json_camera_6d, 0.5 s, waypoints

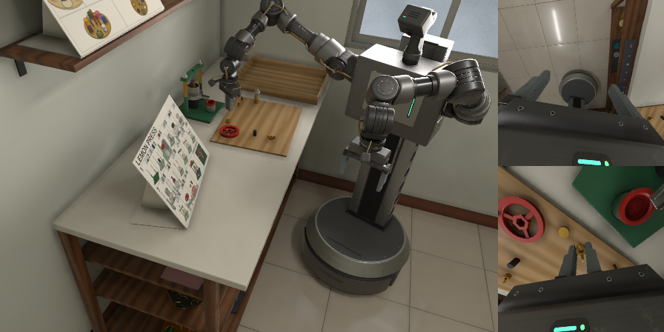R -90 -271 1842, -5 79 62, -55 -54 64, 17. L 340 38 1218, -5 78 62, -79 -41 46, 110. Base. Camera 1001, 5 -78 -62
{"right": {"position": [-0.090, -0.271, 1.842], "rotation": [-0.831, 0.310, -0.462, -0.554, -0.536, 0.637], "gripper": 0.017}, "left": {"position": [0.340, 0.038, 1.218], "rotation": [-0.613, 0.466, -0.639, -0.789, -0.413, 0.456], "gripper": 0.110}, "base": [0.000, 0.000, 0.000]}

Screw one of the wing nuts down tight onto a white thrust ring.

{"right": {"position": [-0.099, -0.281, 1.834], "rotation": [-0.527, 0.506, -0.683, -0.849, -0.359, 0.388], "gripper": 0.000}, "left": {"position": [0.340, 0.038, 1.218], "rotation": [-0.613, 0.466, -0.639, -0.789, -0.413, 0.455], "gripper": 0.110}, "base": [0.000, 0.000, 0.000]}
